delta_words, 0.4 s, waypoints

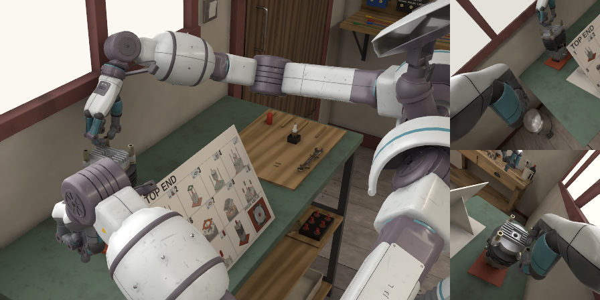R -290 784 1339, -1 100 -4, -47 -4 -88, 7, tips 24 38 133, 26 77 136, 9 54 92. L -245 752 853, 0 100 0, 67 0 -74, 0, tips 29 -55 100, 26 -61 154, 8 -55 93. Base. Camera 1038, 2 51 86, 100 -3 0

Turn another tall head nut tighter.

R close 7t500501500i501492500m500500500 L right 0t500500500i500501500m500500500 B500500500
